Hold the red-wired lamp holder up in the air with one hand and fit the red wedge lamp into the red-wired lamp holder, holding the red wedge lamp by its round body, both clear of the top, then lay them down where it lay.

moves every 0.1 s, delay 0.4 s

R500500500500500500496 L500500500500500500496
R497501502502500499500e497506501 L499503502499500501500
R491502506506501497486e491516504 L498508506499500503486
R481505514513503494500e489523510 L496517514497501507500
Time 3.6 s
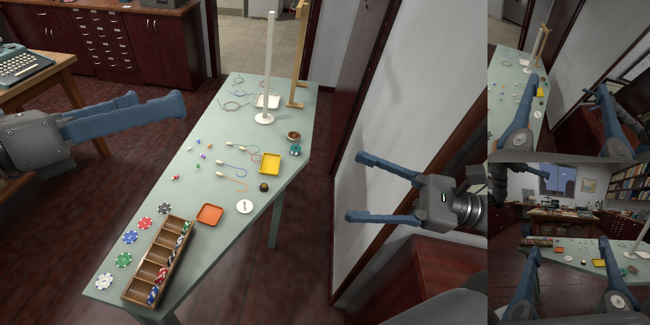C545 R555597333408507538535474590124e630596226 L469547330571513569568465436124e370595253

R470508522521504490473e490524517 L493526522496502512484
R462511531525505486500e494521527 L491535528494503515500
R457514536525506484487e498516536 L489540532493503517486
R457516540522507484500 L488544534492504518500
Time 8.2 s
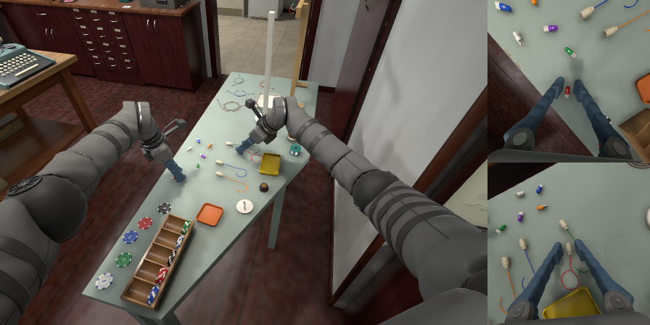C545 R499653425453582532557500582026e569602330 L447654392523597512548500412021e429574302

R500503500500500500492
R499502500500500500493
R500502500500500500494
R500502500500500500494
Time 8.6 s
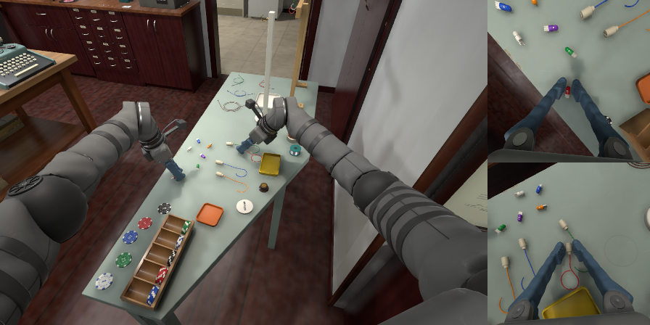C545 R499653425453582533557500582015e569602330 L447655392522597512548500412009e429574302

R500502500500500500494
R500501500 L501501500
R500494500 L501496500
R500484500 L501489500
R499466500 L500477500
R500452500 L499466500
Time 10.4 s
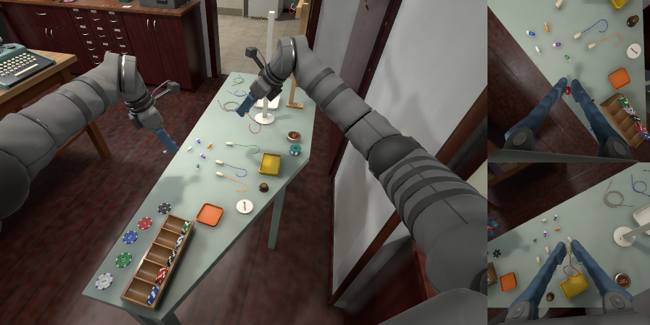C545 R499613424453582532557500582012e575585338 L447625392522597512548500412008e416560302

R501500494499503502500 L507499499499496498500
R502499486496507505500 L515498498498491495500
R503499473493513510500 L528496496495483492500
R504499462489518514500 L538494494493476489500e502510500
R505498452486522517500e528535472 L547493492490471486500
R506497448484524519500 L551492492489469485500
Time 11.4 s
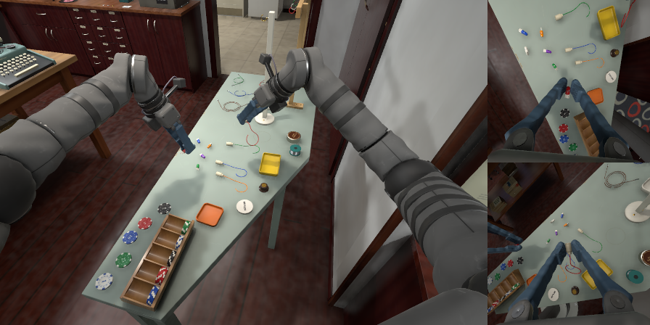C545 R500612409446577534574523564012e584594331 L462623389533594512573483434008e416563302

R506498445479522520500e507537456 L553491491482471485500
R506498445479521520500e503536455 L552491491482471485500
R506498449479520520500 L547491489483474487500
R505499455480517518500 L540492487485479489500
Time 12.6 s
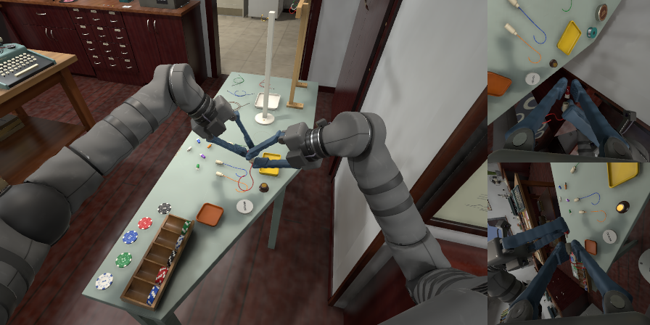C545 R505610365428559536556581482012e592626292 L504614377560579510577439521008e423576300

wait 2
L500499498501499501500
L501499497501499502500
L501499495501499502500
L500499495
L500499495
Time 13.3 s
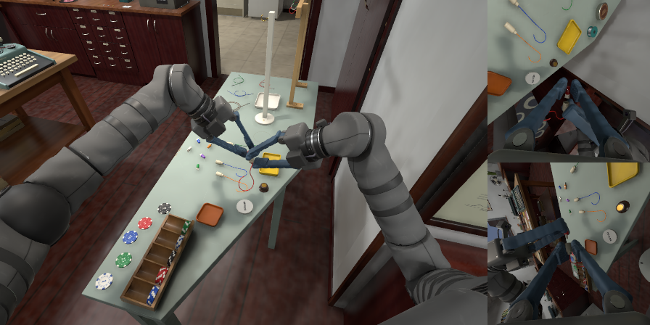C545 R505611365427559536556581481012e592626292 L504614377560579509577440521008e423576300

L500499496
L501499496
L501498495
L500499495
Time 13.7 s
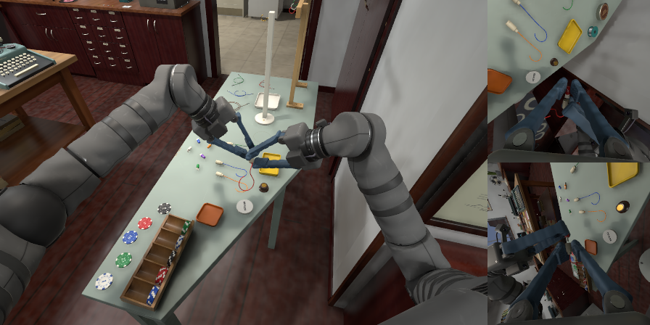C545 R505611366427559536556581481012e592626292 L504614376558581511578441521008e421576300

L501499495
L501498495
L501498495
hold
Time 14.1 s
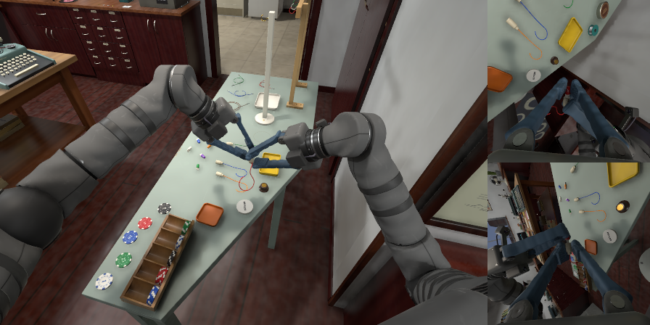C545 R505610365427559536556581481012e592626292 L504614374558581511578441521008e420577300

R500501503
hold
hold
L501498495
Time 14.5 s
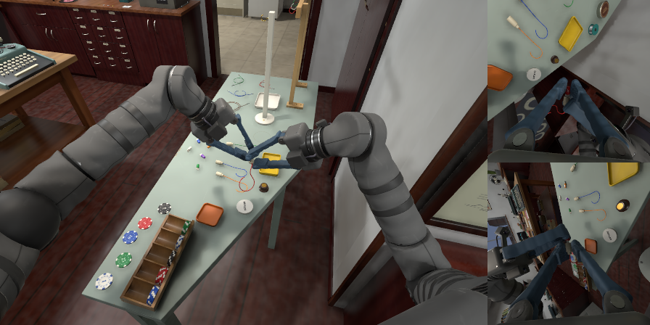C545 R505610365427559535556581481012e592626292 L504613373558581512578441521008e419577299

L502497493
L502497491
L503497491
R501501505501502499500 L503497491499501500500
L502498494
L502499498
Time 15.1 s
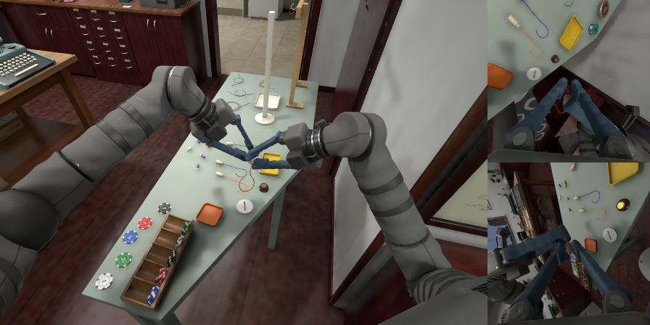C545 R505610364427559535556581482012e592626292 L504613372558581512578441521008e418578299

L502500501
L501500503
L500501504
L500501504
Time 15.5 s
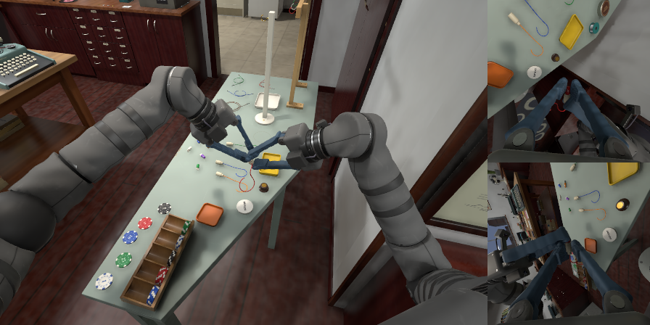C545 R505610364427559535556581481012e592626292 L504613371558581512578441522008e417578299

hold
hold
hold
hold
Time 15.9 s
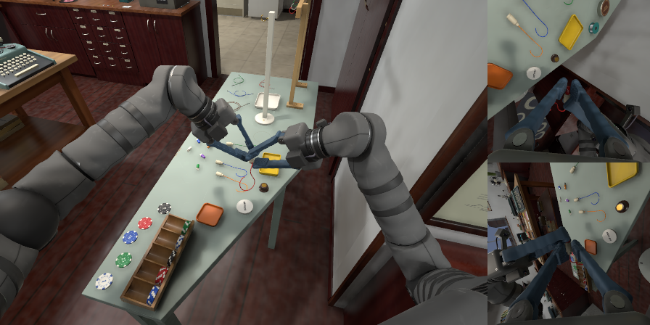C545 R505611365428559536556580481012e592626292 L505613372558581511578441521008e418577299

L500500500
L500500500500499500511
hold
hold
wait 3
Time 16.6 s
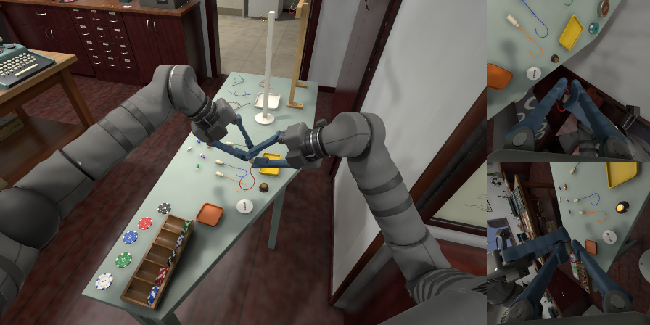C545 R505611366428559537556580481012e592626292 L504613373558581511578441522008e419577299

L497498504
L493495508500500500505
L485490513
R499500501 L477485512500500500517
R499501506503497498500 L468479504e483489498
R498502513506494494500 L462475495500500500514e472492493
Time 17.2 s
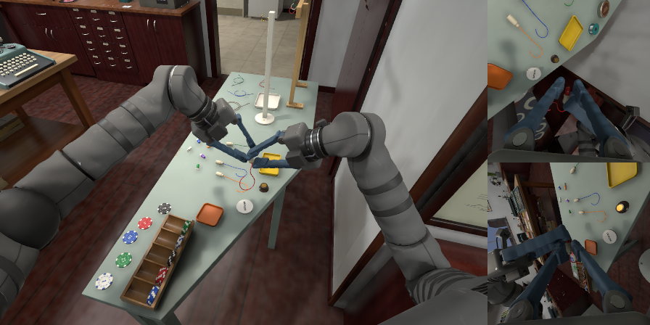C545 R505610366428559537556580481012e592626292 L504613373558581511578441522019e419577299

R496503524512489489500 L462475488
R494504533516485485500 L465477488500501500504
R493506541520482482500 L474483490
R493507545521479480500e499469540 L482488493
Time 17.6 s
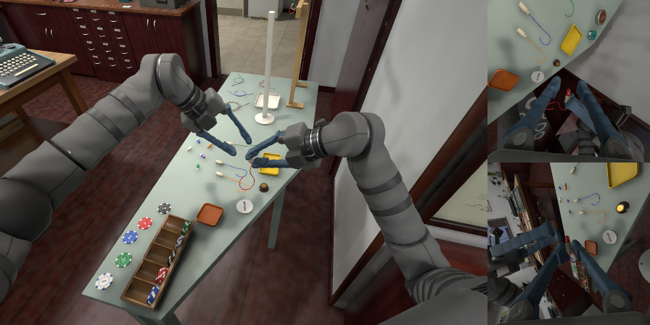C545 R505611366428559536557580482012e592626293 L497608377558581511578441522036e416573300

R493508547521478479500e494469540 L491494496
R493508547521477479500e491468539 L496497498
R493509547520476479500e488468536
R493510547520475479500e484469534 L500500500
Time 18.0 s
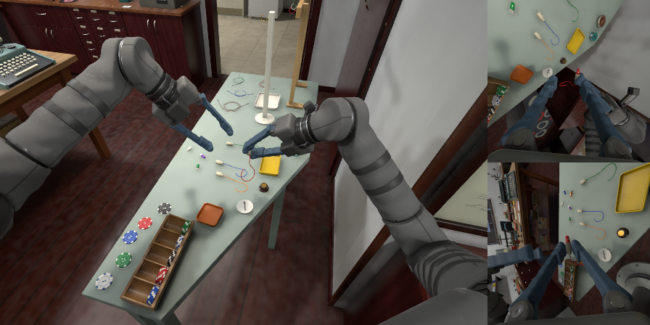C545 R503612377432565535571570507012e594618304 L484600373558581512578441521050e405570296

R493511547519474479500e480470533
R493512546518474480500
R493518543516475481500
R494525538513478484500
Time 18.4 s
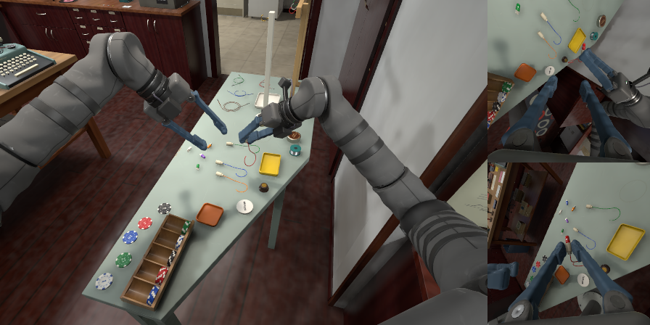C545 R500615394441573534579544544012e591606318 L482598372558581511578441521050e403569296

R496535529509486489500
R499542521
R501546516
R502545515
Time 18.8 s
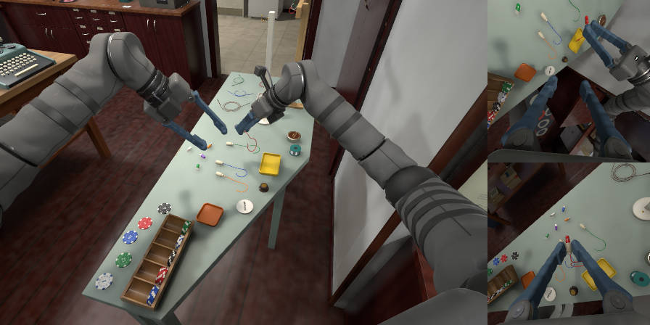C545 R498620410449580532566512574012e583596330 L482598372558581511578441521050e403569296

R501541513e485515495
R501537510e486513495
R501533505e489512495
R501527503e492509496
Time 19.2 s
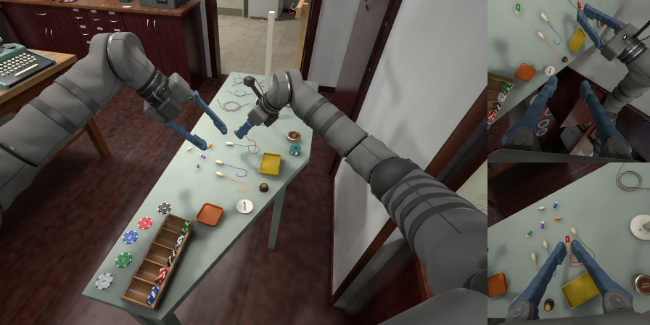C545 R498634420453582532557501582012e576596332 L482598372558581511578441521050e403569296

R500520501
R500514501
R500507500
hold
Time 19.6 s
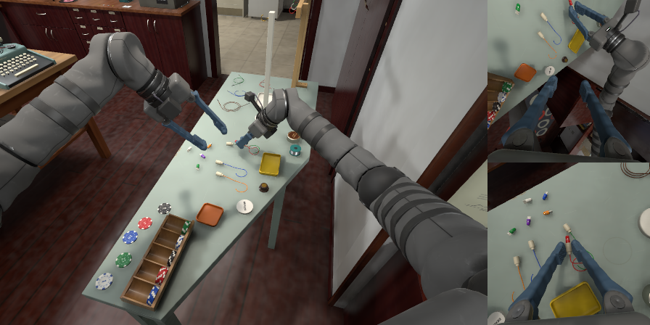C545 R498648424453582532557500582012e571600331 L482598372558581511578441521050e403569296

hold
R500501500500500500516
hold
hold
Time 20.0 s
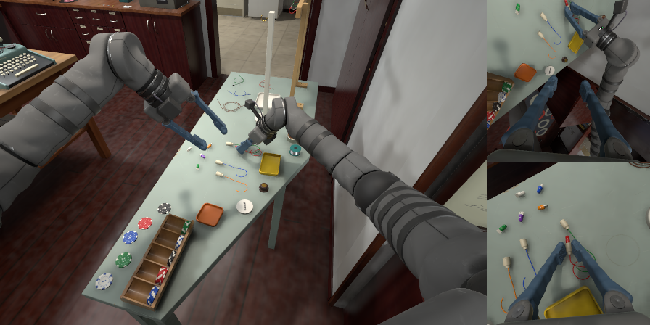C545 R498654424453582533557500582012e570602330 L482598372558581511578441521050e403569296

hold
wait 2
R498501498
R498496498
R499489498500500500507
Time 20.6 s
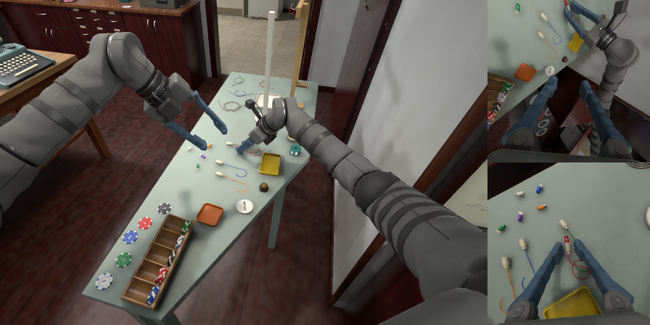C545 R499653424453582533557500582027e570602330 L482598372558581511578441521050e403569296

R502476499500500500500
R505466498500500500511
R508460495
R510460493500499500505
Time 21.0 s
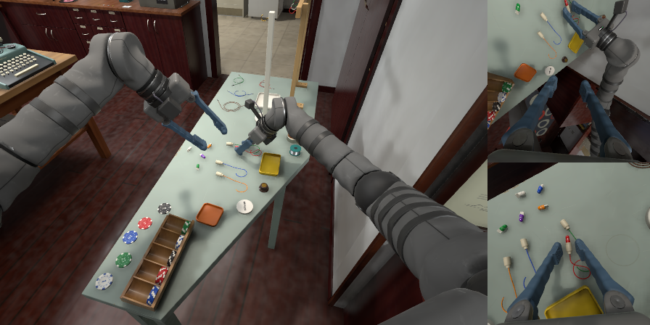C545 R498653424453582533557500582033e570602330 L482598372558581511578441521050e403569296

R510467494
R507477495
R503488497499500500500
hold
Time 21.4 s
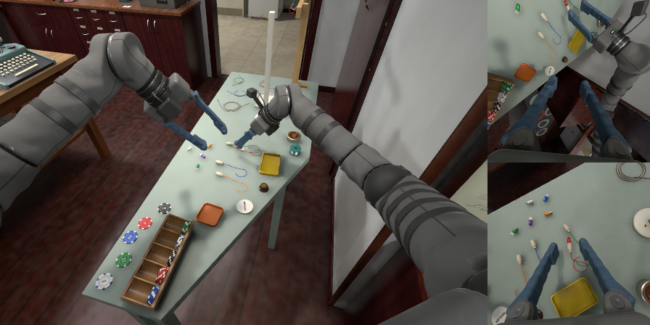C545 R500641423453582533557500582049e575598331 L482598372558581511578441521050e403569296

hold
hold
hold
hold
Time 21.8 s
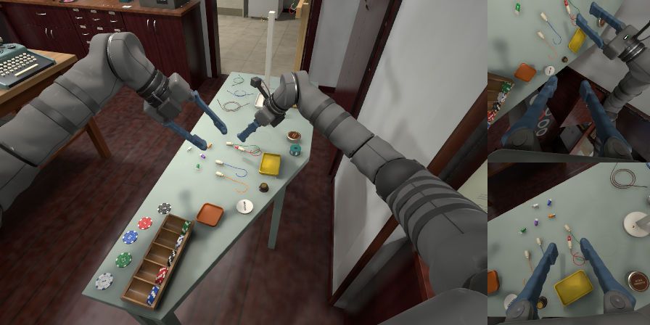C545 R503633421453582533557500582050e579595332 L482598372558581511578441521050e403569296

hold
hold
hold
hold
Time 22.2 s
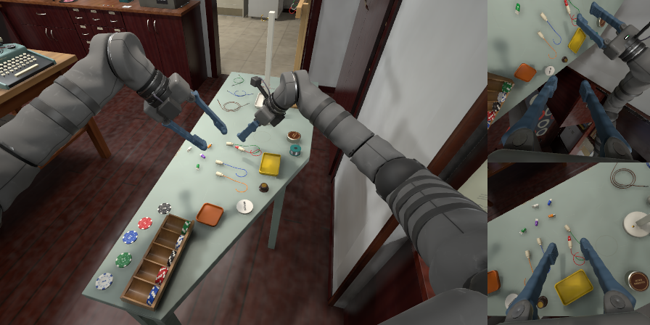C545 R502633421453582533557500582050e579594332 L482598372558581511578441521050e403569296

hold
hold
hold
hold
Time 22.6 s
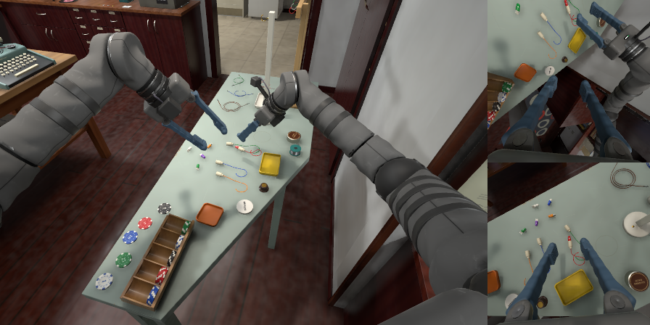C545 R502633421453582533557500582050e579594332 L482598372558581511578441521050e403569296

done
